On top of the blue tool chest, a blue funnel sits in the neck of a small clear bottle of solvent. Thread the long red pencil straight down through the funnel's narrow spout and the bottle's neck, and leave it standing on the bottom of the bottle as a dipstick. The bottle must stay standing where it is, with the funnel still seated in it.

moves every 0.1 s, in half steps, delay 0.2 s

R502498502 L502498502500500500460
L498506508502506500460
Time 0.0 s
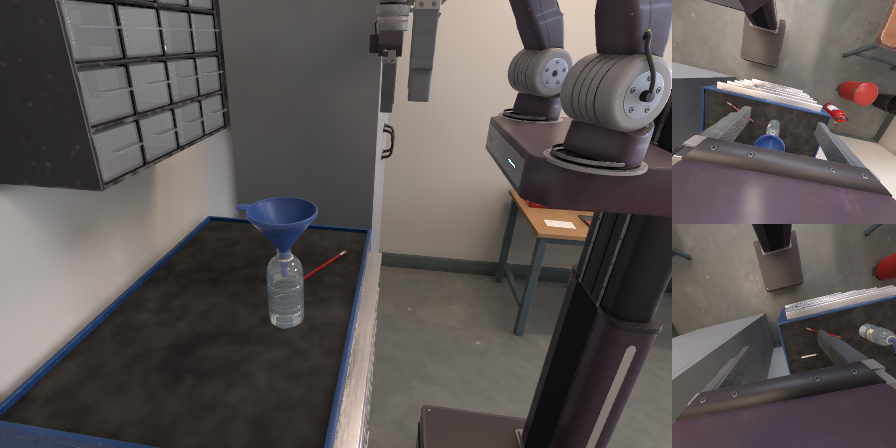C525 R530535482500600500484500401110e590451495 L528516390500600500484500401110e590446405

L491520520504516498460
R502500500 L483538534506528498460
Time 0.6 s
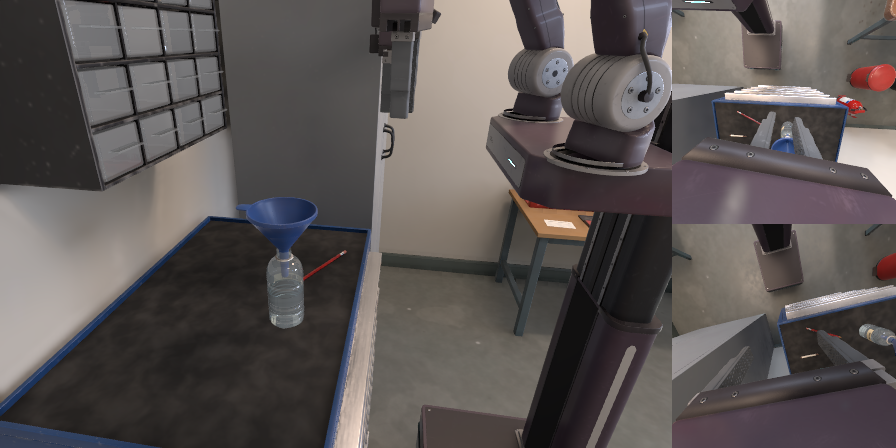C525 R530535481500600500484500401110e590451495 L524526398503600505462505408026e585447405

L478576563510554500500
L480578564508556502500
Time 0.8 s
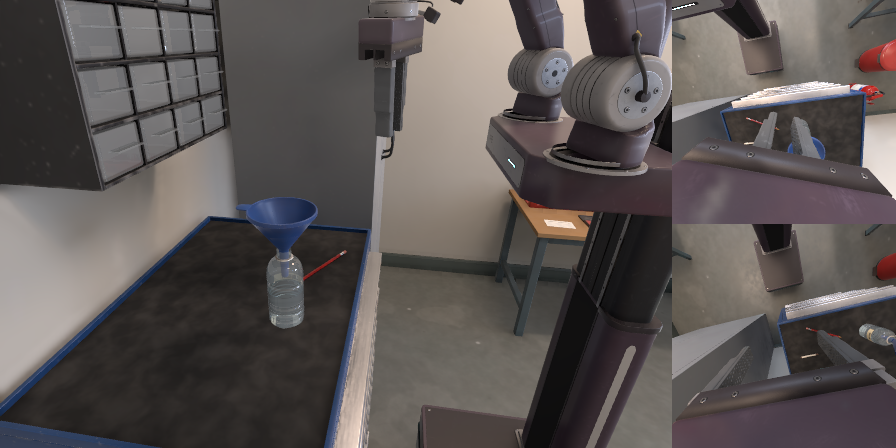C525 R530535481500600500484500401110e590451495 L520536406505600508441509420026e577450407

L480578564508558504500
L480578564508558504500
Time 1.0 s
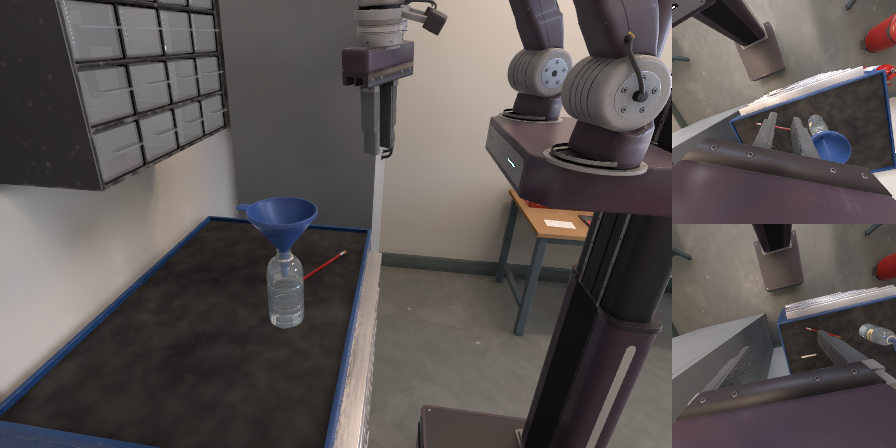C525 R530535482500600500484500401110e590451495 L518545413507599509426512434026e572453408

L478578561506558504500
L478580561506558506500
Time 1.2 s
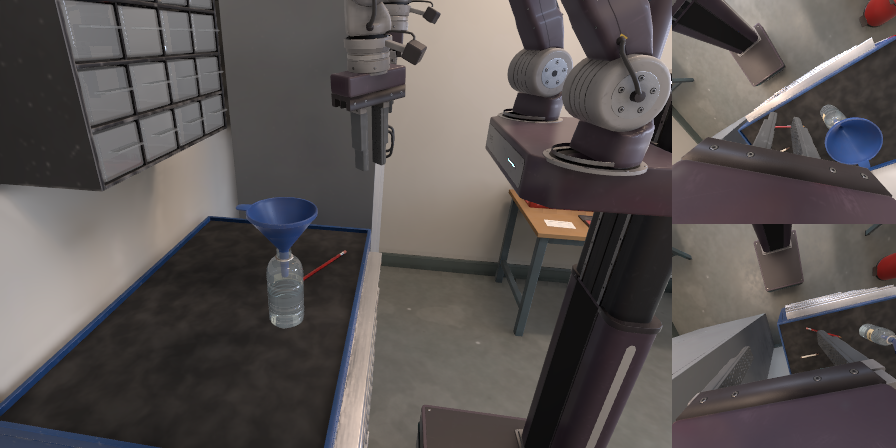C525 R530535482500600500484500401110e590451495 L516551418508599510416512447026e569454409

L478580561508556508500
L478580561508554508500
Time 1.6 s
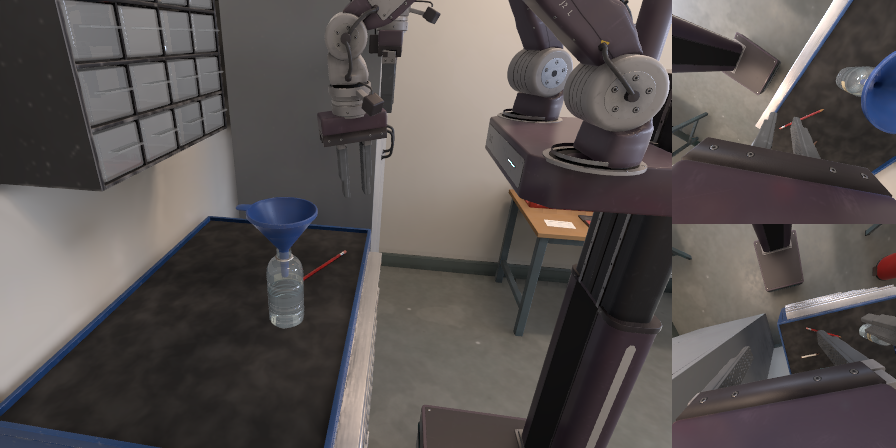C525 R530535482500600500484500401110e590451495 L511568431510599511402511487026e557463415

L482580562508550508500
L484580560508548508500
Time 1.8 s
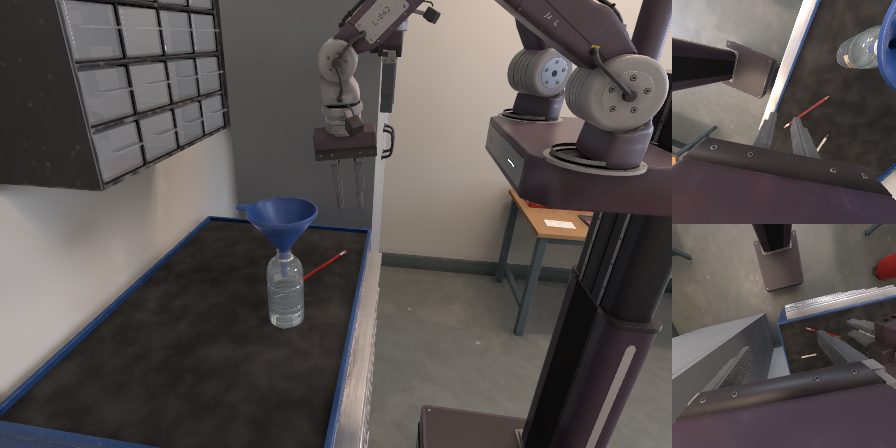C525 R530535482500600500484500401110e590451495 L508580439511599511401509511026e550472421

L488582560508546506500
L494580558510540506500
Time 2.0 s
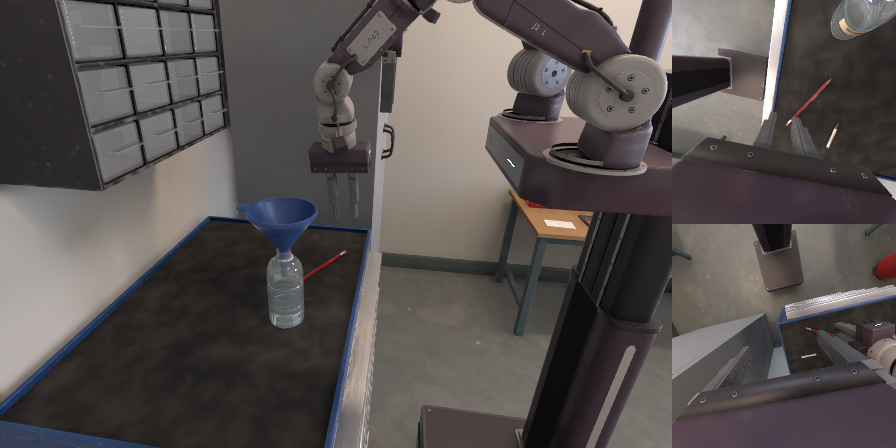C525 R530535482500600500484500401110e590451495 L507586444511599511403508525026e548475423

L499578556510536506500
L501568548508530504500
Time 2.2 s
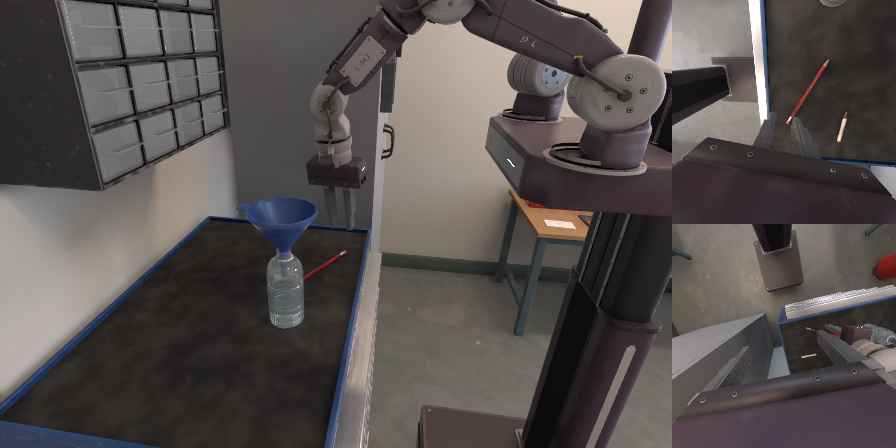C525 R530535482500600500484500401110e590451495 L506595450511599512409506540026e544483427

L505556538506522504500
L507542528506514504500
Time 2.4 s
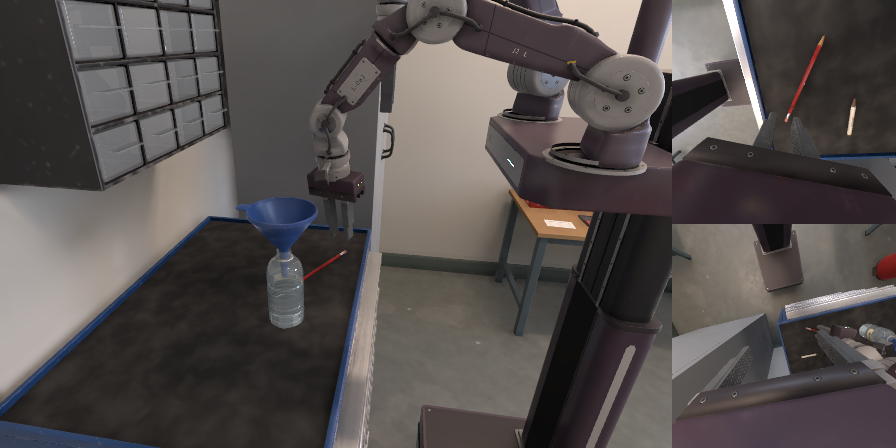C525 R530535482500600500484500401110e590451495 L506605457512598514416503554026e541494432

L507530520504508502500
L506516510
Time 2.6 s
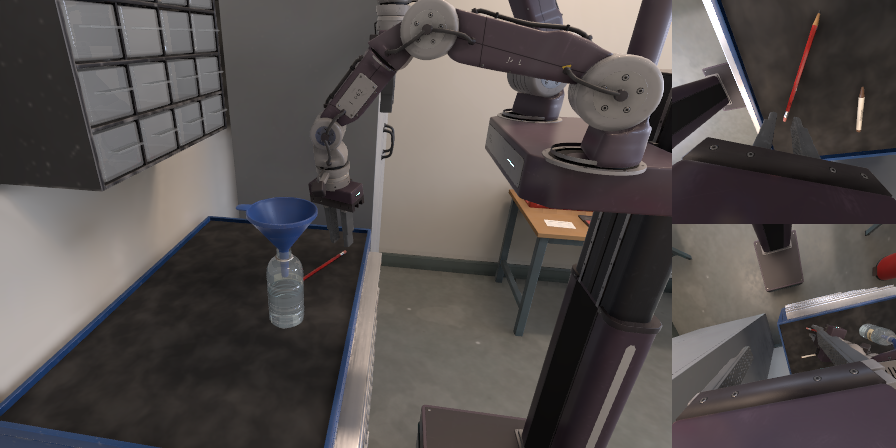C525 R530535482500600500484500401110e590451495 L506610460512598515419501559026e541497434

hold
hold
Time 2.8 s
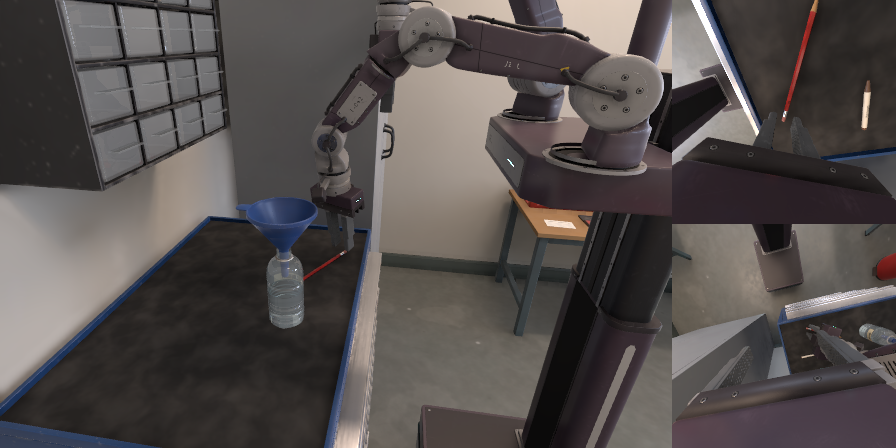C525 R530535482500600500484500401110e590451495 L507612461512598515420501560026e540500435

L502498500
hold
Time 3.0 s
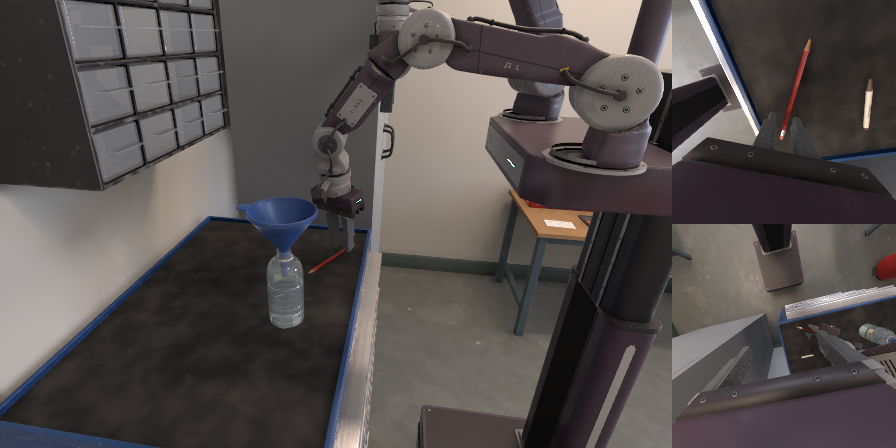C525 R530535482500600500484500401110e590451495 L507612461512598515420501560026e540500435

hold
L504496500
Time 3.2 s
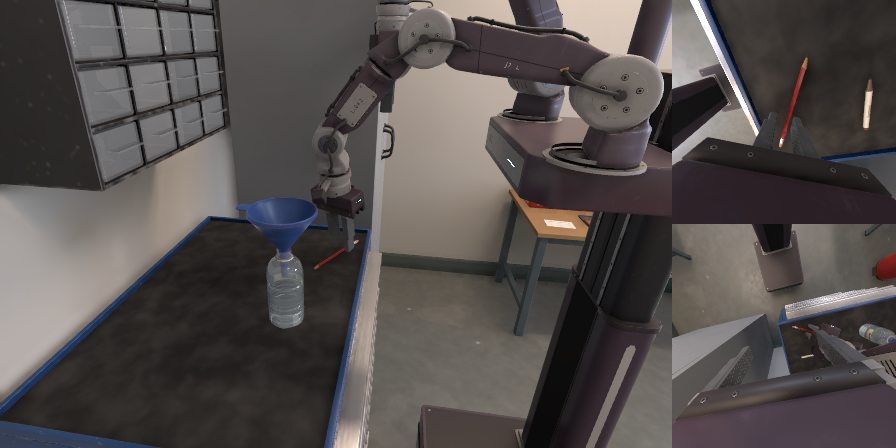C525 R530535482500600500484500401110e590451495 L507612461512598515420500560026e540499435

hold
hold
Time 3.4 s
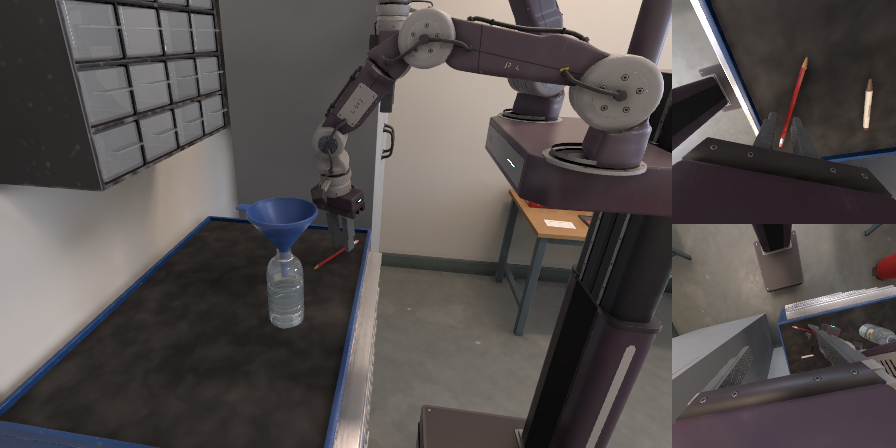C525 R530535482500600500484500401110e590451495 L507612461512598515420500560026e540499435

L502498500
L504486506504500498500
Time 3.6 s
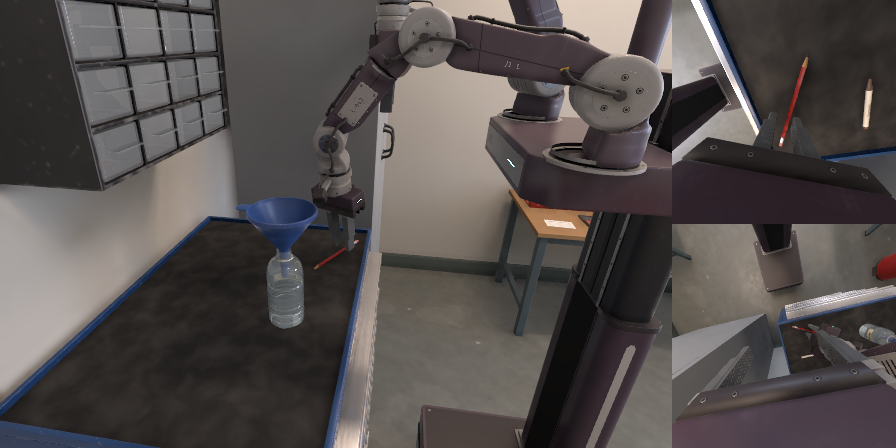C525 R530535482500600500484500401110e590451495 L507612461512598515420500560026e540499435

L510476514508500494500
L519478529514500486500
L525488545522502483500
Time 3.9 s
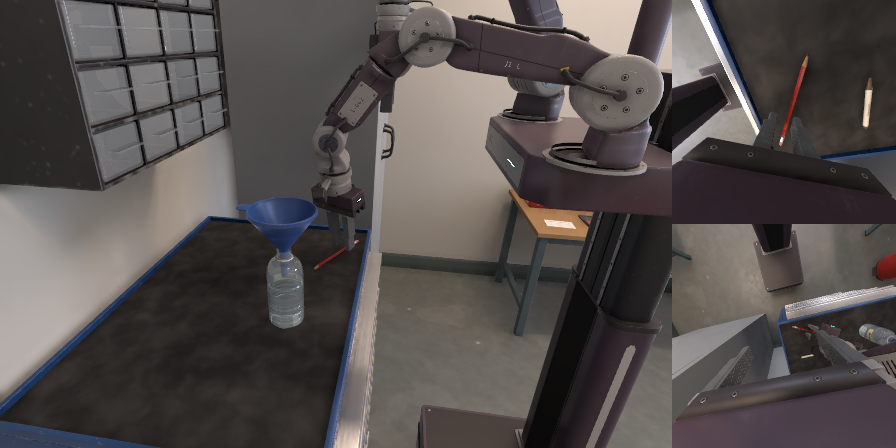C525 R530535482500600500484500401110e590451495 L507611462512598516420500560026e541498435

L525502547522502485500
L523512539518500488500
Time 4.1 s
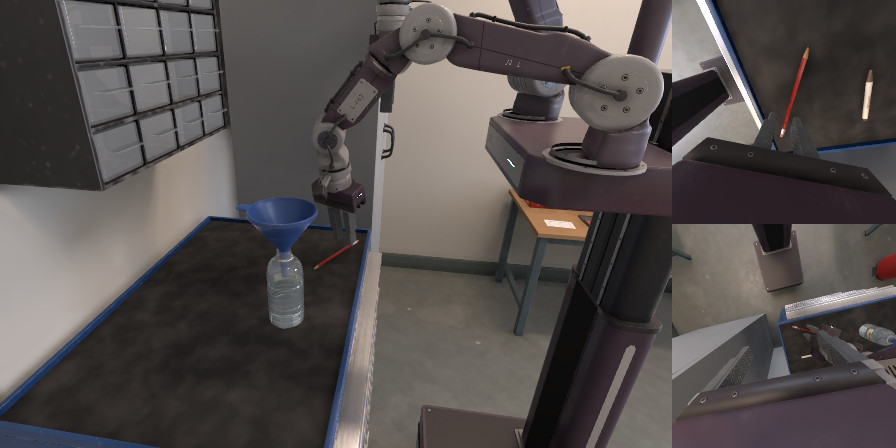C525 R530535482500600500484500401110e590451495 L509609464516596521420501560026e540498434

L519514529512498492500
L514512518
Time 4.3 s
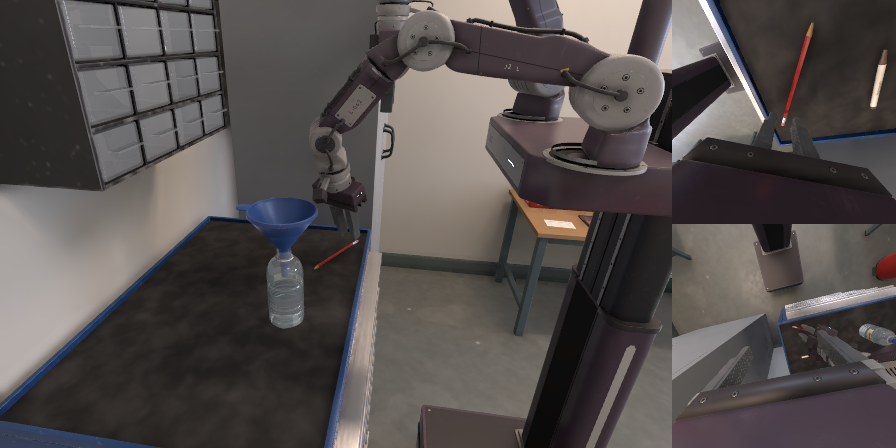C525 R530535482500600500484500401110e590451495 L512609471523593529420501561026e539503434

R504498500 L510506508504500500500
hold
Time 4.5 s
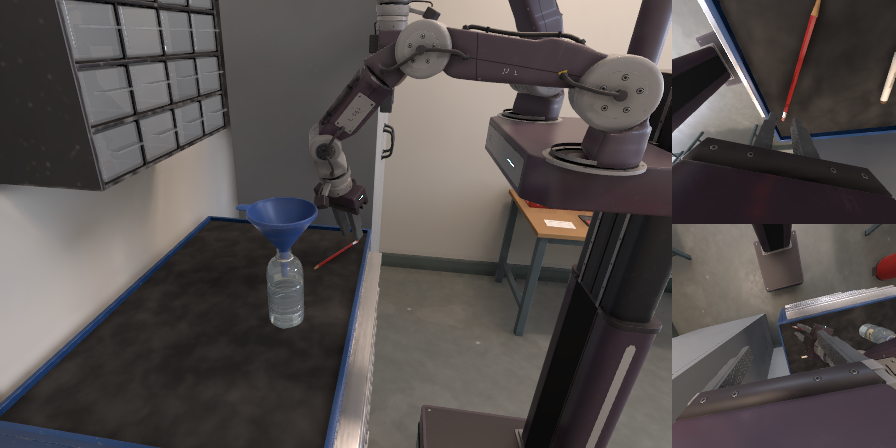C525 R530535482500600500484500401110e590451495 L513611473525591533420501560026e539504435

L502498500
hold
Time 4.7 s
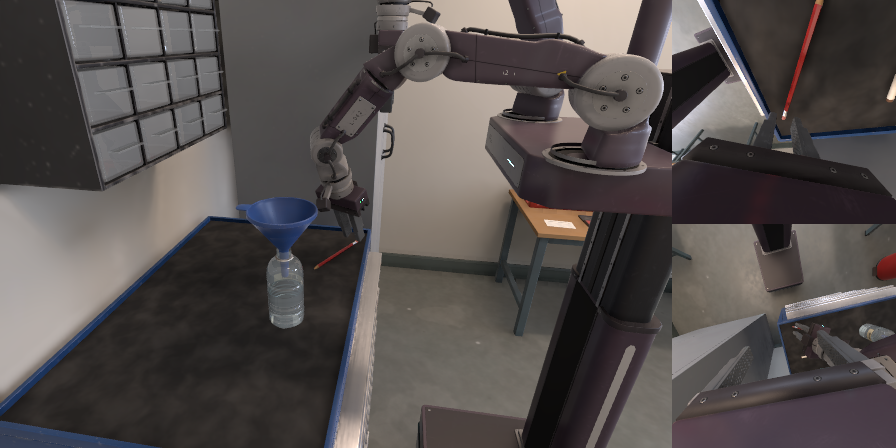C525 R530535482500600500484500401110e591451495 L514611474525591534420500560026e539504435

hold
L502500502
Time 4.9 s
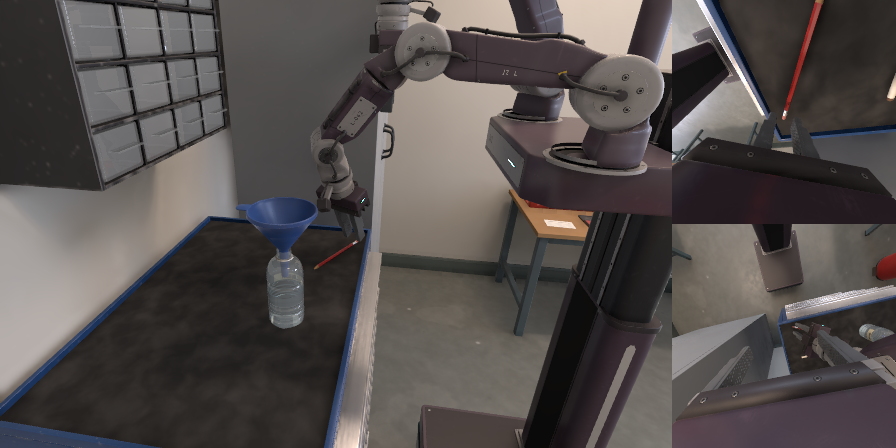C525 R530535482500600500484500401110e591451495 L514611474525591534420499560026e539504435

L504504504
L506506504
L508508504
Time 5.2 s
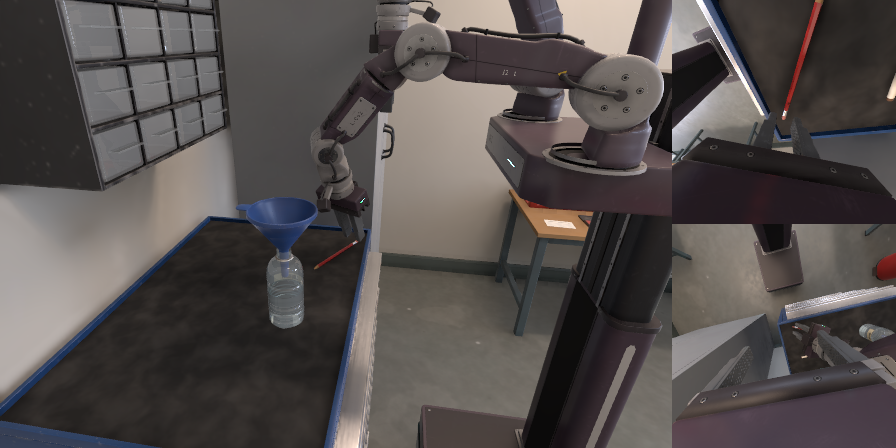C525 R530535482500600500484500401110e590451495 L514612474525591534420500560026e539505435

L508508506
L508506506
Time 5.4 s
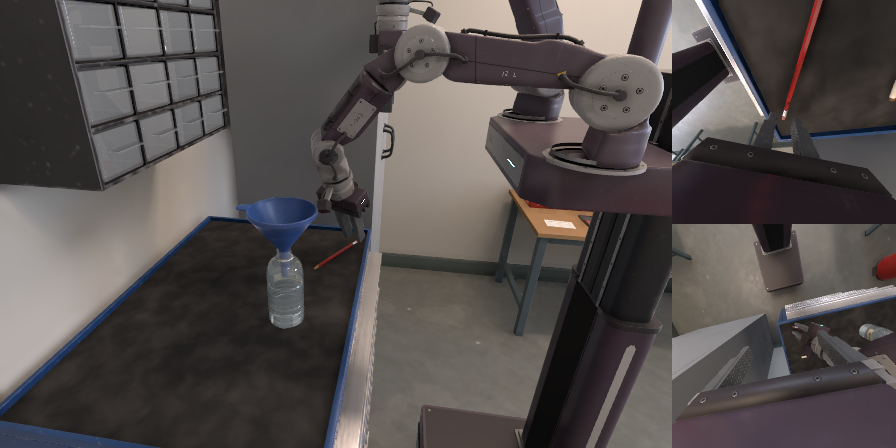C525 R530535482500600500484500401110e590451495 L514612475525591534420499560026e539505435

L506506506
L508506506
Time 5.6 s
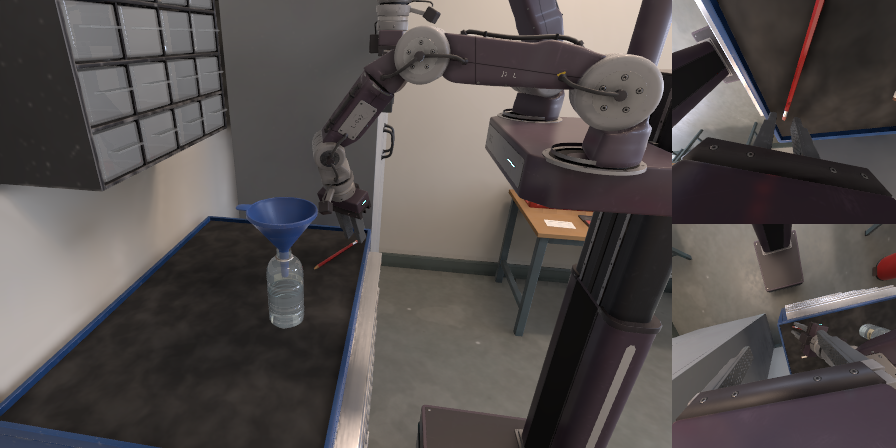C525 R530535482500600500484500401110e591451495 L515613475525591534420500560026e539506436

L508506506
L506506506
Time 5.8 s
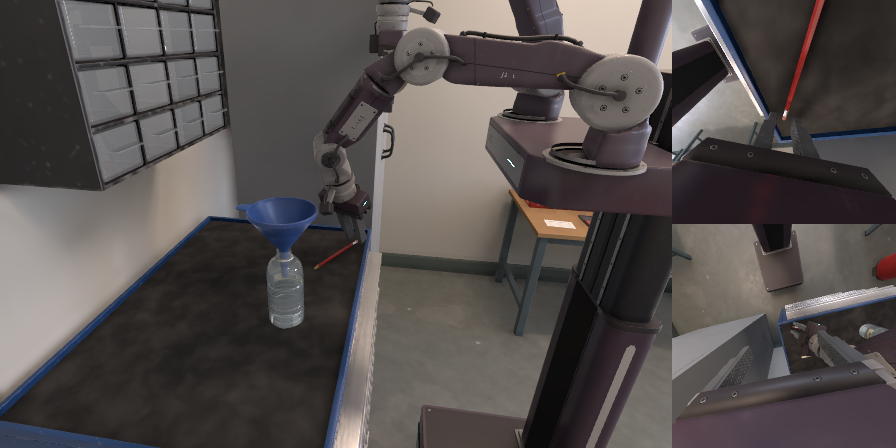C525 R530535482500600500484500401110e590451495 L516614476525591534420500560026e540506436

L502498500
hold
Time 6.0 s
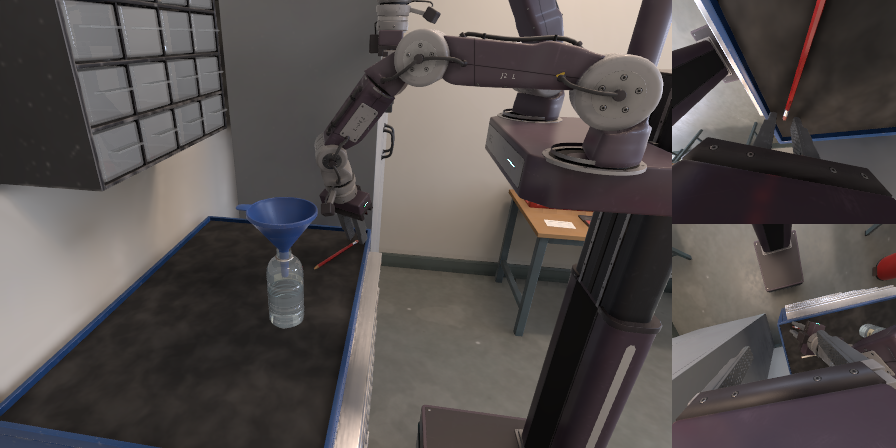C525 R530535482500600500484500401110e590451495 L516615477525591534420500560026e540507437

hold
hold
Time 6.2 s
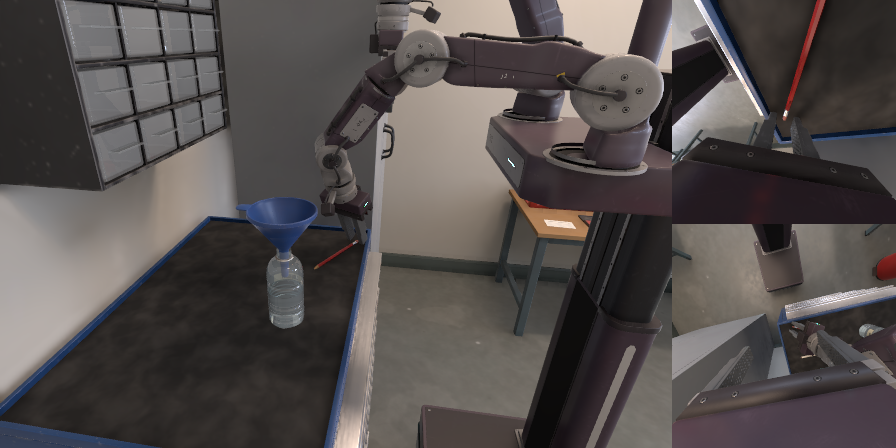C525 R530535482500600500484500401110e590451495 L516615477525591534420500560026e540507437

hold
hold
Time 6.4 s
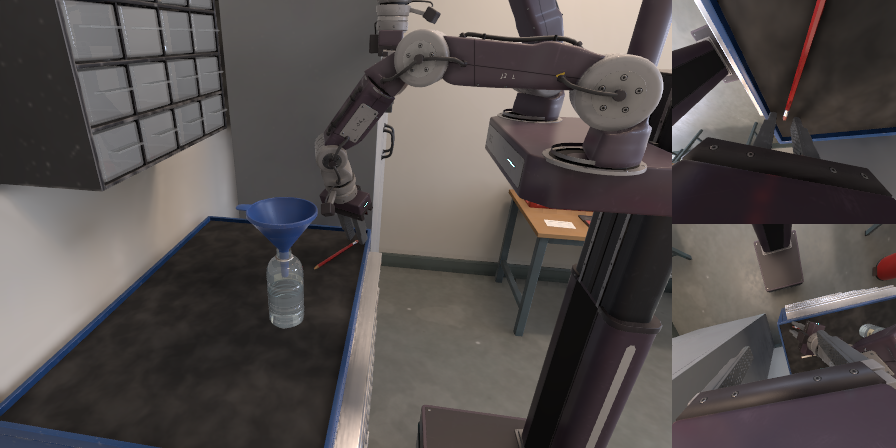C525 R530535482500600500484500401110e590451495 L516615477525591534420500560026e540507437

L502498498500500500481
hold
hold
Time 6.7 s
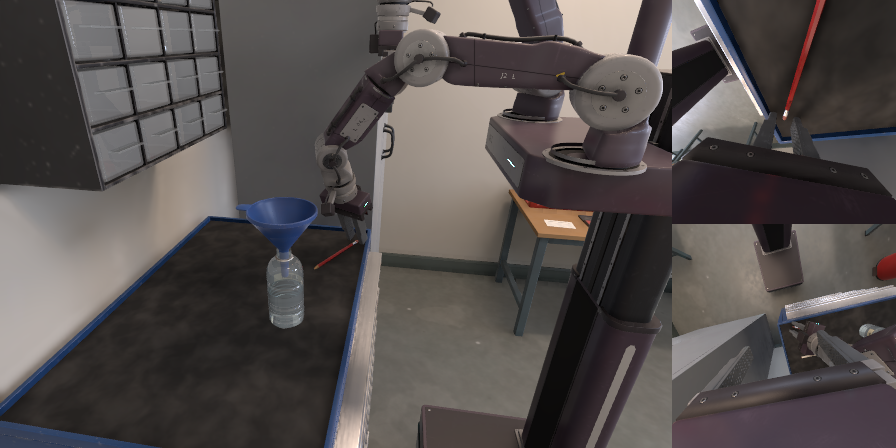C525 R530535482500600500484500401110e591451495 L516615477525591534420500560026e540507437

hold
L502498500500500500497
